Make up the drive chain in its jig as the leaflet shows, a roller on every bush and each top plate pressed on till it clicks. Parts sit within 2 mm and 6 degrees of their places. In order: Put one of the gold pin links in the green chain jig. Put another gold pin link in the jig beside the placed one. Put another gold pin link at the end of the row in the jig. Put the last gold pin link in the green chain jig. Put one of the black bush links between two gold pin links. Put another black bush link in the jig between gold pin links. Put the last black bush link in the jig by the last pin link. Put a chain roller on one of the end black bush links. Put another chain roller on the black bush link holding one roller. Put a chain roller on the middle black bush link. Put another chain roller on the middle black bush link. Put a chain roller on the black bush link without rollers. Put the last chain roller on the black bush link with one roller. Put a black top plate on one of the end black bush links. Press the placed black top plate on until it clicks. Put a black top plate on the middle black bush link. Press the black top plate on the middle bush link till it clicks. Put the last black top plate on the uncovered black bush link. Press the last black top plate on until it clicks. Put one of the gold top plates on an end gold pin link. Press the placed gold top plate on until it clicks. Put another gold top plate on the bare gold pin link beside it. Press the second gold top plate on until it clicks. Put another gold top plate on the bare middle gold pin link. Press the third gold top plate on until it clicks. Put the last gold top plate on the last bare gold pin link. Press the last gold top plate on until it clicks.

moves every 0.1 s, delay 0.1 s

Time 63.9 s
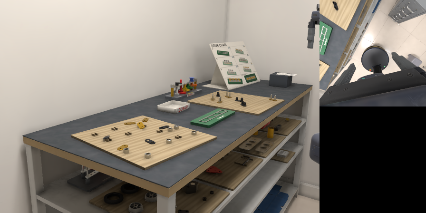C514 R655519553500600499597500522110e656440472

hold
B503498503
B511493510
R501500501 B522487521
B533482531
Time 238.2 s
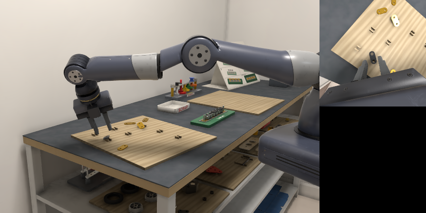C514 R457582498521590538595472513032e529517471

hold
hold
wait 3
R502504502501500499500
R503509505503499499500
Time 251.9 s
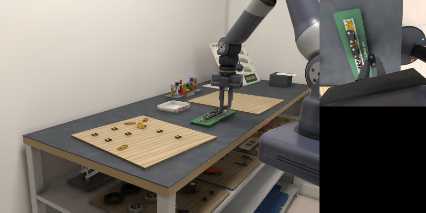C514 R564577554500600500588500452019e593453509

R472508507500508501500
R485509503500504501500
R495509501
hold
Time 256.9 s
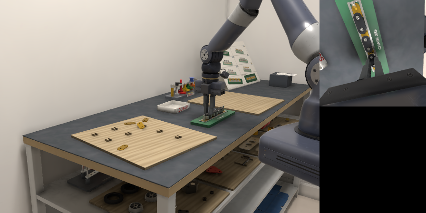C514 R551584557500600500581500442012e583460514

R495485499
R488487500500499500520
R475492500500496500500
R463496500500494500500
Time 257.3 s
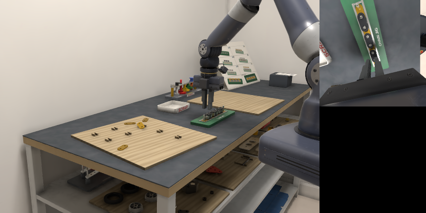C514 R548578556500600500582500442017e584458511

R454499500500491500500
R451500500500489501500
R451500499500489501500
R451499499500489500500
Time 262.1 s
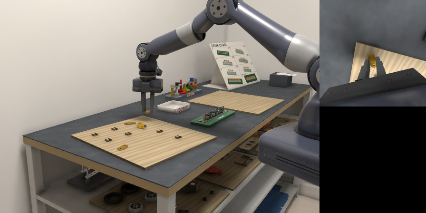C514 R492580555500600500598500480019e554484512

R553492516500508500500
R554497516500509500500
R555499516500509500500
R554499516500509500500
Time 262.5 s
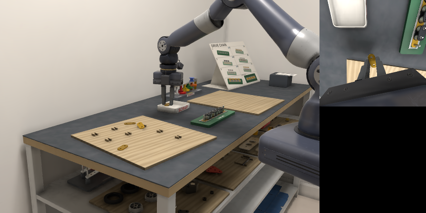C514 R513576563500600500595500468019e566473515

R554499516500509499500
R555499516500509499500
R554499516500508500500
R555499516500509500500
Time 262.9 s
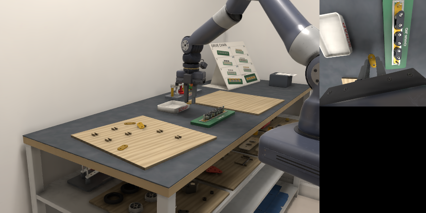C514 R536576571500600500590500456019e578467518

R554500516500509499500
R552501515500508499500
R545505513500506500500
R536508510
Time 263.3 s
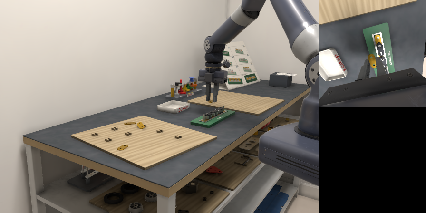C514 R562577580500600500582500443019e592464523

R521509506500501499500
R509509502
R502506500
hold
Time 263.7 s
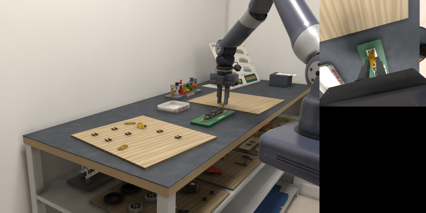C514 R569581582500600499581499442019e594465526

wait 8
R500500499
hold
hold
hold
R501500500
R500502500
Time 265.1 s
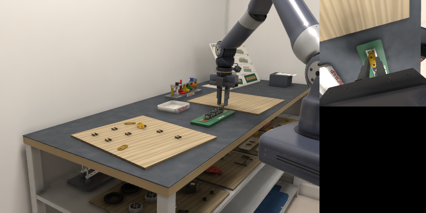C514 R569582582500600499581499442019e594465526

R500504499
R499504498499500501500
R499503498
R500501499500500500500
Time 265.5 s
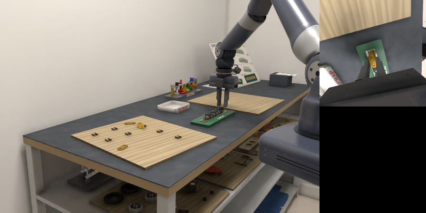C514 R569583582500600499581499442019e593466527

R501501500
hold
R501501499
hold
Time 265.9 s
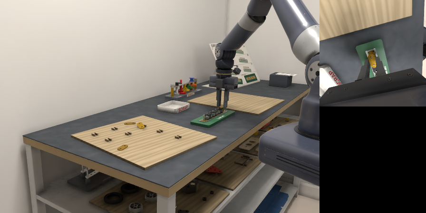C514 R569584582500600499581499442019e593467527

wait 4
R501501500
R503499501
hold
R501501499
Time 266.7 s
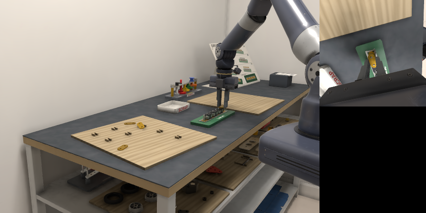C514 R569584582500600499581499442019e594467527

R500502499500500499500
R500503499
R501503499
R501504499
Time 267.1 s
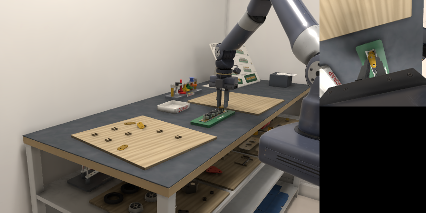C514 R569584582501600499581499442019e593467527

hold
R500500500
hold
R501500500
R501500499
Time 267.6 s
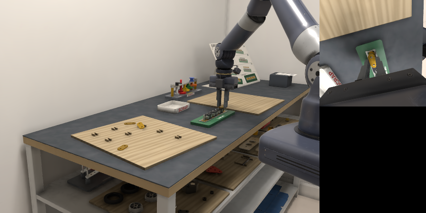C514 R569584582501600498581499442019e593467527

hold
hold
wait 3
R501499500
R502498501501500500500
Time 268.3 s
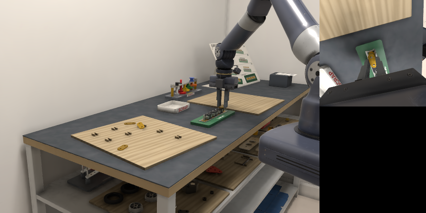C514 R569584582501600499581499442019e593467527

hold
R501500499
R501502499
R501502500
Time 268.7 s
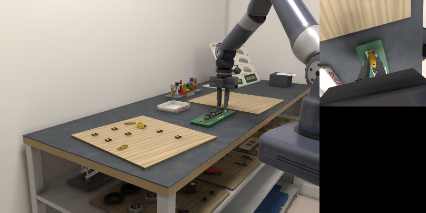C514 R569584582500600499581499442019e593466527

R502502500
R502503500
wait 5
R502503500501500499500
R503501501502500498500
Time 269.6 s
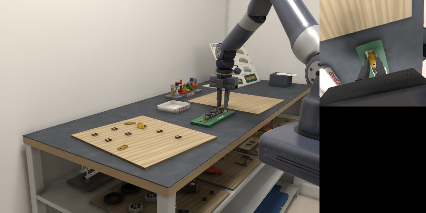C514 R569584582500600500581500442019e593466527

R503502501502500498500
R502503500
R502504500
R502505500
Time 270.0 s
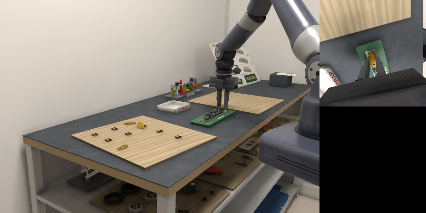C514 R569584582501600502581500442019e593466527

hold
R503506501
hold
R501500500500500500500
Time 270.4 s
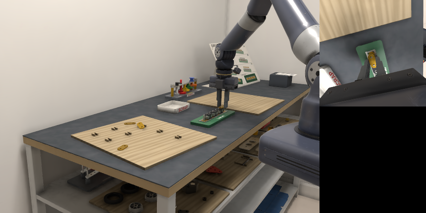C514 R569584582501600502581500442019e593466527

hold
hold
R502500500
hold
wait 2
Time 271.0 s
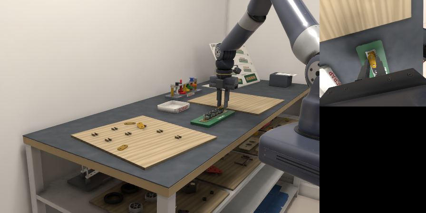C514 R569584582501600501581500442019e593466527

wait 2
R503500501501500499500
R504499502503500497500
R503499502503500497500
R502501501
R502502500
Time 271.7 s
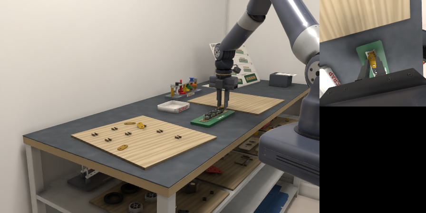C514 R570584582503600503581499442019e593466526

R502503501
R503503501501500499500
R503504501
hold
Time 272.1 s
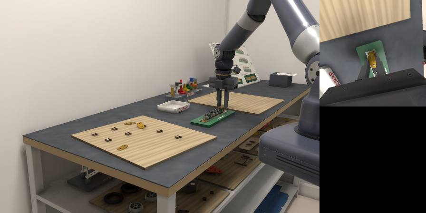C514 R569584582504600504581500442019e592466526

hold
R502500501500500500500
hold
hold
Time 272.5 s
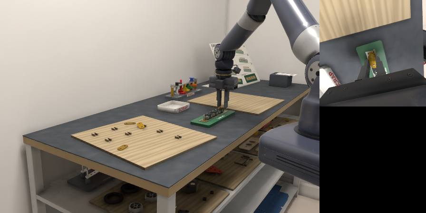C514 R569584582503600504581500442019e592466526

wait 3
R503500501501500499500
hold
hold
R501499500500500500500
hold
hold
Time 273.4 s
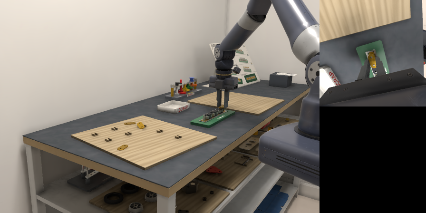C514 R569584582503600504581500442019e592466526

R501500500
R501499499500500500500
hold
hold
hold
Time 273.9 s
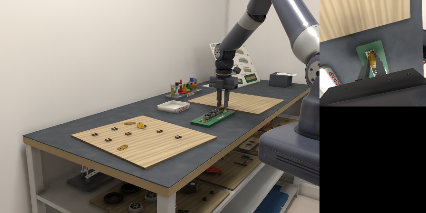C514 R569584582503600504581500442019e593465526

R501500500500500500510
R501500500500500500505
hold
hold
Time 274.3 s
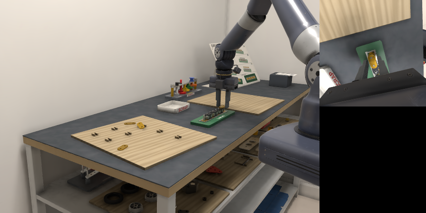C514 R570584582503600504581500442024e593466526

R500498499
R501496500499500500500
R502494501
R501495501498500501500
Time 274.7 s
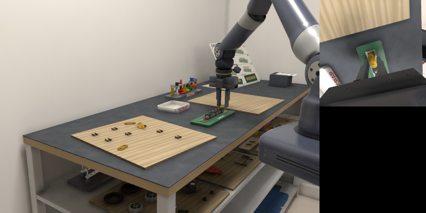C514 R570582583503600503581499442024e593465526

R500496499497500502500
hold
hold
R501499500500500500488
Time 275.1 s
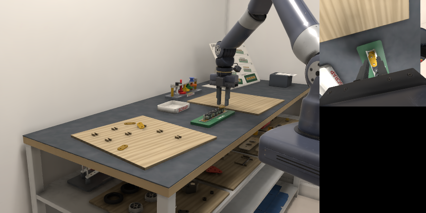C514 R570582582501600500581499442024e593465526

hold
hold
hold
hold
R501501499
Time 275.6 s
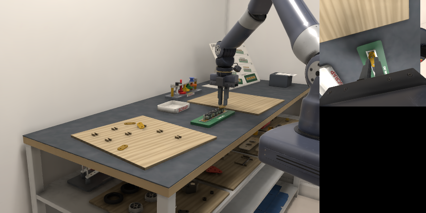C514 R570582583501600500581499442012e594465526

R501504499
R501506499
R501507499
R501508499
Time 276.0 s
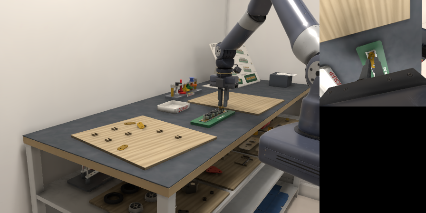C514 R570583582501600500581499442012e593466527

R501511499
R501511499
R501511499
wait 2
R501504499
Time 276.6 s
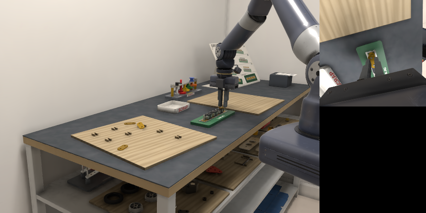C514 R570583583501600500581499442012e593466527

R501498499
R501491499
R499485499
R495486494
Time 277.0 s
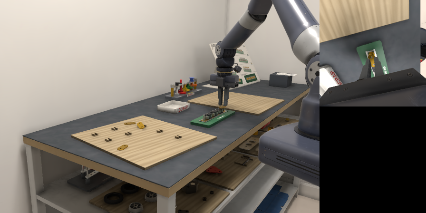C514 R570581582501600500581499442012e594466526

R488490488
R478495477
R469498468500499500520
R464499463
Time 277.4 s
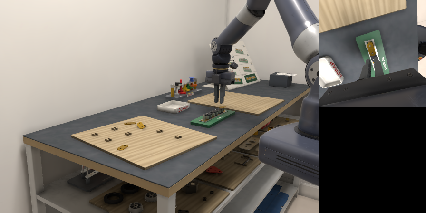C514 R561578573502600500582499442015e590461519

R463500462500498501500
R462500462500498501500
R463501462500498500500
R463500462500497500500
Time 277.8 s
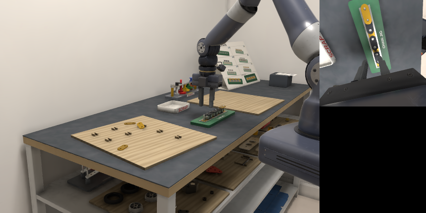C514 R547578558501600501583499444032e584459513

R463500462
R463500462499498501500
R463500462499497501500
R463500462
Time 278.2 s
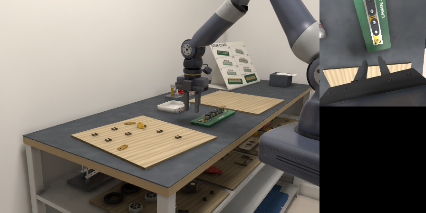C514 R531578541501600500585499447032e576458504

R463501461500498500500
R463501462500497500500
R462500462500497501500
R463500462499498501500
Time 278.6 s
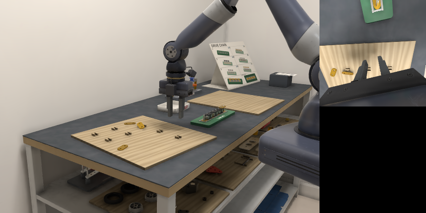C514 R513579522502600501587499451032e565461494

R464500462499498500500
R463500463500497500500
R463500462500497501500
R464500462500498501500
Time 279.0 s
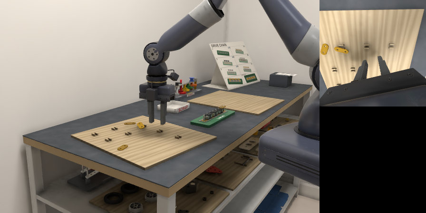C514 R497579505502600501589499455032e557465485

R464500462500498501500
R464502463499498500500
R465504464499498500500
R471508470
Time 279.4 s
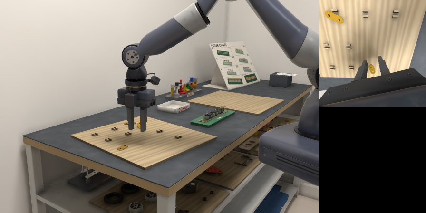C514 R483580490502600501590499457032e550470479

R479511478500499501500
R488511487
R495509494
R499505498
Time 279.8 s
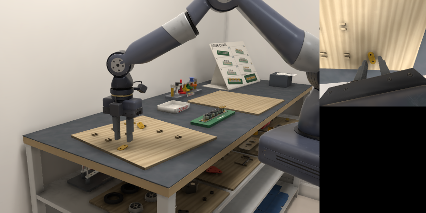C514 R475585481502600501591499458032e544478474

R501501500
hold
hold
hold
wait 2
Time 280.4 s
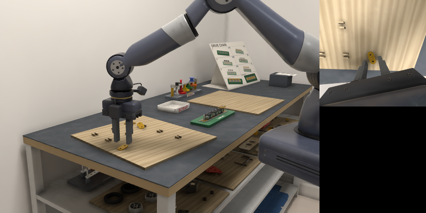C514 R475586481501600501591499458032e543479474

R502499501
hold
hold
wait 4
R500503500500500501500
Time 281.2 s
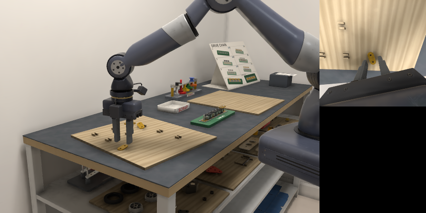C514 R475585481501600501591499458032e543479474

R500506500
R500509501499500501500
R500509501
R500507501
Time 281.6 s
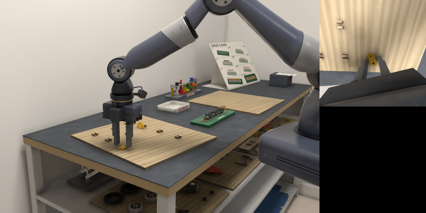C514 R475589482500600500591500458032e543480474

R500503500
R501501500
hold
R501499500500500501468
hold
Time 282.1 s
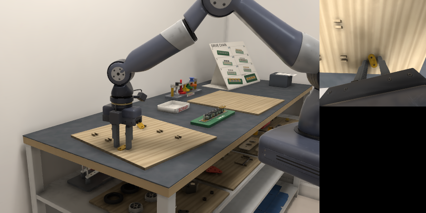C514 R474590482500600500591500458032e542481475

hold
hold
hold
hold
